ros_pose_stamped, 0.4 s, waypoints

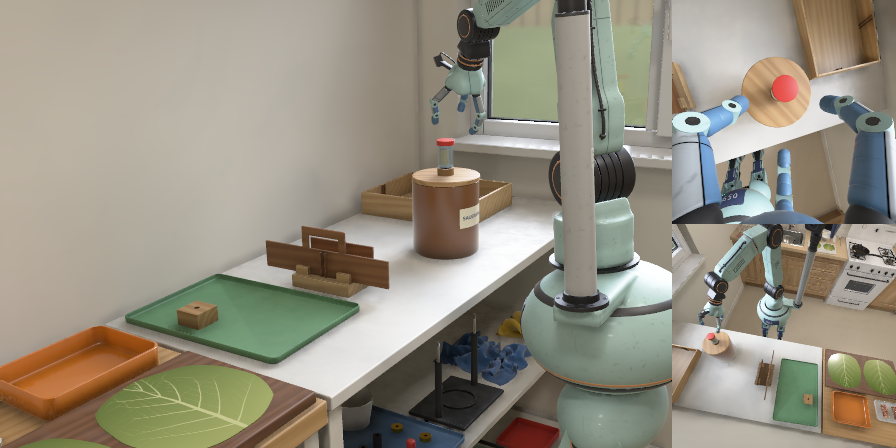R 413 -264 351, 36 -27 -89, -67 -74 -4, 89, tips 0 -52 147, 46 27 147, -45 26 147. Base. Camera -484 1446 666, 57 -77 -29, -81 -59 -5
pose: {position: {x: 0.4134, y: -0.2637, z: 0.3512}, orientation: {x: 0.907, y: -0.352, z: 0.223, w: 0.062}}
gripper: {position: 0.0891}
thumb: {thumb_x: 0.0000, thumb_y: -0.0525, thumb_z: 0.1469}
index: {index_x: 0.0458, index_y: 0.0266, index_z: 0.1466}
middle: {middle_x: -0.0453, middle_y: 0.0260, middle_z: 0.1467}
base: {forward: 0.0000, left: 0.0000, turn_left: 0.000}

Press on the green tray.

pose: {position: {x: 0.3940, y: -0.2506, z: 0.3672}, orientation: {x: 0.883, y: -0.341, z: 0.312, w: 0.077}}
gripper: {position: 0.0895}
thumb: {thumb_x: 0.0000, thumb_y: -0.0527, thumb_z: 0.1469}
index: {index_x: 0.0456, index_y: 0.0266, index_z: 0.1466}
middle: {middle_x: -0.0456, middle_y: 0.0262, middle_z: 0.1467}
base: {forward: 0.0004, left: 0.0001, turn_left: 0.000}
